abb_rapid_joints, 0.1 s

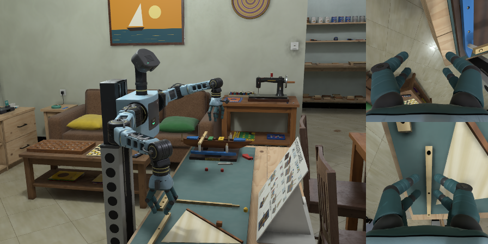R joints 92 86 -93 51 91 -89 -33, 348 -708 72, 0 0 -100, 100 -4 0, 26, tips 19 -21 131, 19 21 131, -19 21 131, -19 -21 131. L joints 88 85 -73 109 -85 104 -88, 402 411 160, 0 0 -100, -38 -93 0, 70, tips 19 43 132, 19 -44 132, -19 -42 131, -19 43 131. Torso joints 610. Base. Camera 702 -1929 687, -21 95 -23, 98 21 -2
T_ROB_R: MoveAbsJ [91.6,86.2,-93.0,50.8,90.8,-88.9,-33.1], vmax, fine, tool0;
T_ROB_R: g_MoveTo 26.1;
T_ROB_R: Set_thumb [18.6,-21.0,131.1];
T_ROB_R: Set_index [18.6,21.2,131.1];
T_ROB_R: Set_middle [-18.6,20.9,131.0];
T_ROB_R: Set_ring [-18.6,-21.2,130.9];
T_ROB_L: MoveAbsJ [87.7,85.4,-72.9,109.0,-85.3,103.8,-88.0], vmax, fine, tool0;
T_ROB_L: g_MoveTo 70.5;
T_ROB_L: Set_thumb [18.8,43.1,131.5];
T_ROB_L: Set_index [18.6,-43.6,131.5];
T_ROB_L: Set_middle [-18.6,-42.4,130.8];
T_ROB_L: Set_ring [-18.6,42.6,131.0];
Set_torso [609.9];
Set_base [0.0,0.0,0.0];

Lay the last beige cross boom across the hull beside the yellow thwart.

T_ROB_R: MoveAbsJ [91.5,86.2,-92.9,50.9,90.8,-88.9,-33.0], vmax, fine, tool0;
T_ROB_R: g_MoveTo 26.0;
T_ROB_R: Set_thumb [18.6,-21.4,131.1];
T_ROB_R: Set_index [18.6,21.3,131.0];
T_ROB_R: Set_middle [-18.6,21.4,130.9];
T_ROB_R: Set_ring [-18.6,-21.3,130.8];
T_ROB_L: MoveAbsJ [87.7,85.5,-72.9,109.1,-85.3,103.9,-88.0], vmax, fine, tool0;
T_ROB_L: g_MoveTo 70.0;
T_ROB_L: Set_thumb [18.8,43.4,131.5];
T_ROB_L: Set_index [18.6,-43.2,131.5];
T_ROB_L: Set_middle [-18.6,-42.7,130.8];
T_ROB_L: Set_ring [-18.6,42.9,131.0];
Set_base [0.0,0.1,0.0];
